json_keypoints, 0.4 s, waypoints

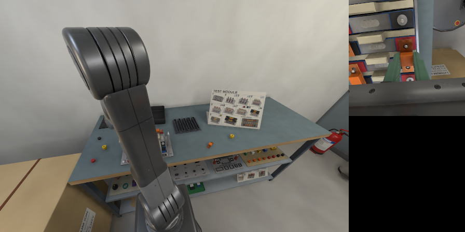R 380 111 132, 1 0 -100, -100 1 -1, 21. Base. Head -11 38. Camera -84 -16 684, 77 -15 -62, -19 -98 0
{"arm": {"points": [379.6, 110.6, 252.2, 400.8, 110.6, 132.3, 359.7, 111.1, 132.1]}, "base": [0.0, 0.0, 0.000], "head": [-0.192, 0.662]}

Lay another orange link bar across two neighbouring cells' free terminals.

{"arm": {"points": [379.9, 111.1, 244.7, 398.1, 111.2, 124.8, 363.0, 111.6, 124.6]}, "base": [0.0, -0.2, 0.000]}
